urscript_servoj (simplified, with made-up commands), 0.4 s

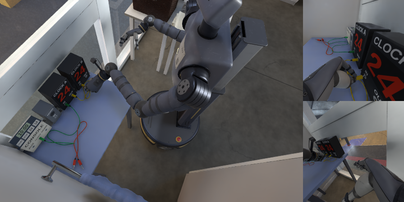R joints -16 19 23 106 79 -67 -1, 414 -269 93, 6 81 -58, 100 -7 0, 96, tips 15 -12 123, 21 106 124, 4 106 125, -13 107 122, -28 104 102. L joints 30 1 -49 72 -29 -84 138, 626 64 51, 64 -17 -75, -25 -97 0, 0, tips 10 -44 123, 16 -53 125, 7 -44 67, -10 -41 59, -21 -40 53. Torso joints 634. Base. Camera 233 558 1052, -3 -42 -91, -99 -14 9
right: servoj([-0.2726, 0.3310, 0.3979, 1.8514, 1.3775, -1.1635, -0.0090])
right: rq_move(0)
right: set_thumb([0.015, -0.012, 0.123])
right: set_index([0.021, 0.106, 0.124])
right: set_middle([0.004, 0.106, 0.125])
right: set_ring([-0.013, 0.107, 0.122])
right: set_little([-0.028, 0.104, 0.102])
left: servoj([0.5229, 0.0133, -0.8569, 1.2598, -0.5145, -1.4594, 2.4075])
left: rq_move(255)
left: set_thumb([0.010, -0.044, 0.123])
left: set_index([0.016, -0.053, 0.125])
left: set_middle([0.007, -0.044, 0.067])
left: set_ring([-0.010, -0.041, 0.059])
left: set_little([-0.021, -0.040, 0.053])
set_torso([0.634])
set_base([0.000, 0.000, 0.0000])

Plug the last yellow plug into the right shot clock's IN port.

right: servoj([-0.2612, 0.3341, 0.3915, 1.8392, 1.3731, -1.1641, -0.0052])
left: servoj([0.5619, -0.0223, -0.8524, 1.1582, -0.5089, -1.4093, 2.4240])
left: set_thumb([0.016, -0.055, 0.120])
left: set_index([0.018, -0.041, 0.120])
left: set_ring([-0.010, -0.042, 0.060])
left: set_little([-0.021, -0.041, 0.054])
